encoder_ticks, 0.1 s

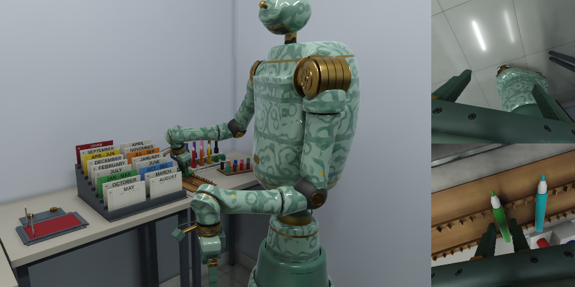R joints 13 37 -11 90 71 -133 26, 359 -459 836, -19 -29 -94, 50 -85 16, 26. L joints 2 -1 2 98 39 -119 38, 355 247 775, 0 0 -100, 0 -100 0, 110. Torso joints 412. Base. Camera 474 1031 1321, -17 -96 -23, -98 18 -1
2191,2468,1921,3069,2860,534,2349,26,2075,2037,2070,3163,2495,695,2483,110,412,0,0,2048

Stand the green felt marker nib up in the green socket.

2192,2467,1912,3049,2833,573,2323,26,2075,2037,2070,3163,2495,695,2483,110,412,0,0,2048
